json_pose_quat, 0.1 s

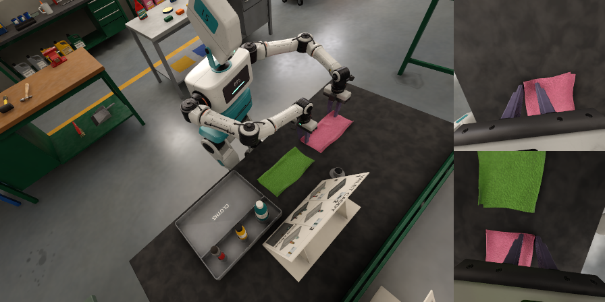R 472 81 14, 3 5 -100, -97 22 -2, 32. L 526 323 14, 2 -4 -100, 97 -22 3, 32. Base. Camera 779 -655 1044, -49 35 -80, 77 60 -21
{"right": {"position": [0.472, 0.081, 0.014], "rotation": [0.029, -0.624, 0.781, 0.010], "gripper": 0.032}, "left": {"position": [0.526, 0.323, 0.014], "rotation": [0.020, 0.782, 0.624, -0.004], "gripper": 0.032}, "base": [0.000, 0.000, 0.000]}

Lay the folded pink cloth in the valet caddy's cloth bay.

{"right": {"position": [0.472, 0.080, 0.011], "rotation": [0.028, -0.623, 0.781, 0.013], "gripper": 0.000}, "left": {"position": [0.526, 0.323, 0.010], "rotation": [0.017, 0.782, 0.623, -0.008], "gripper": 0.000}}
